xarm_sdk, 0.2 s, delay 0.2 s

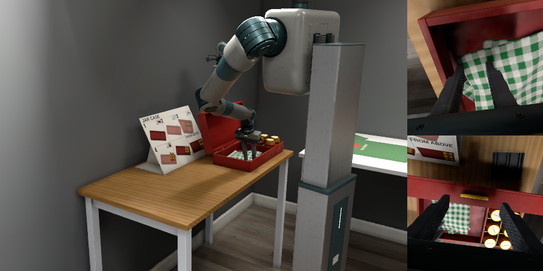R 710 -327 337, 0 0 -100, 19 -98 0, 87. L 436 -252 34, 4 -22 -97, 98 19 0, 37. Base. Camera -736 1334 700, 66 -70 -26, -72 -69 1
right.set_servo_cartesian([710.0, -327.3, 337.2, 180.0, 0.2, 11.2])
right.set_gripper_position(577)
left.set_servo_cartesian([435.8, -252.0, 34.3, -179.7, 13.0, 101.0])
left.set_gripper_position(245)
base.move(0.0, 0.0, 0.0)

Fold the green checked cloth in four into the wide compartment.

right.set_servo_cartesian([710.1, -327.0, 337.2, 180.0, 0.2, 11.2])
left.set_servo_cartesian([435.4, -251.0, 20.9, -180.0, 13.1, 100.8])
base.move(0.0, -0.1, 0.0)
